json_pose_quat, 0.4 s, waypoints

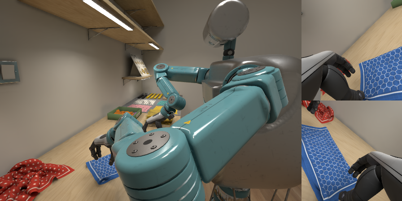R 381 -73 868, 5 3 -100, 98 -19 4, 48, tips 15 15 124, 21 78 125, 4 78 125. L 525 155 869, 14 -13 -98, -96 24 -17, 48, tips 15 -16 124, 21 -78 125, 4 -78 125. Base. Camera 248 626 1220, 20 -96 -22, -98 -20 1
{"right": {"position": [0.381, -0.073, 0.868], "rotation": [0.002, 0.771, 0.637, 0.028], "gripper": 0.048, "thumb": [0.015, 0.015, 0.124], "index": [0.021, 0.078, 0.125], "middle": [0.004, 0.078, 0.125]}, "left": {"position": [0.525, 0.155, 0.869], "rotation": [0.018, -0.609, 0.787, -0.095], "gripper": 0.048, "thumb": [0.015, -0.016, 0.124], "index": [0.021, -0.078, 0.125], "middle": [0.004, -0.078, 0.125]}, "base": [0.000, 0.000, 0.000]}

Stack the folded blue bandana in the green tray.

{"right": {"position": [0.428, -0.075, 0.888], "rotation": [-0.026, 0.619, 0.784, 0.045], "index": [0.021, 0.079, 0.125]}, "left": {"position": [0.508, 0.113, 0.887], "rotation": [-0.025, -0.779, 0.623, -0.067]}}
